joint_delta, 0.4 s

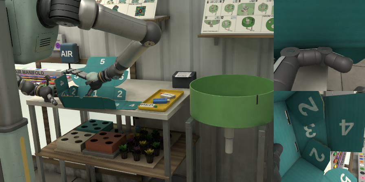R joints 67 38 -109 94 -12 31 50, 440 40 901, -18 91 -38, -2 39 92, 126, tips 0 -70 147, 23 99 132, 0 99 132, -23 99 132. L joints 36 56 -88 92 0 42 124, 428 99 855, 15 -97 -17, -99 -14 -7, 126, tips 0 99 130, 23 21 98, 0 -80 144, -23 -71 149. Torso joints 801. Base. Camera -975 -1035 1371, 85 44 -28, 44 -89 -6

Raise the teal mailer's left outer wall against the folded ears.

R493497500494505505498500t500493498i500500500m500501499r500500500 L530505494500462491506500t500500500i500501502r500500500 B500500500
